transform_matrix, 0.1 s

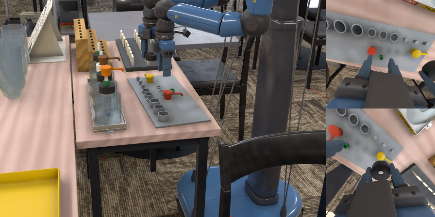R 357 -123 117, 0 0 -100, 80 -61 0, 52. L 336 23 106, 0 0 -100, 8 -100 0, 47. Base. Camera 664 1560 697, -19 -88 -43, -98 20 1
right matrix: 0.606 0.795 0.000 0.357 0.795 -0.606 0.004 -0.123 0.003 -0.002 -1.000 0.117; gripper: 0.052
left matrix: 0.997 0.083 0.003 0.336 0.083 -0.997 0.002 0.023 0.003 -0.002 -1.000 0.106; gripper: 0.047
base: 0.000 0.000 0.000

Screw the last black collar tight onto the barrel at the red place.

right matrix: 0.482 0.876 -0.001 0.383 0.876 -0.482 0.004 -0.107 0.003 -0.003 -1.000 0.134; gripper: 0.043
left matrix: 0.988 0.152 0.002 0.311 0.152 -0.988 0.002 0.015 0.003 -0.002 -1.000 0.085
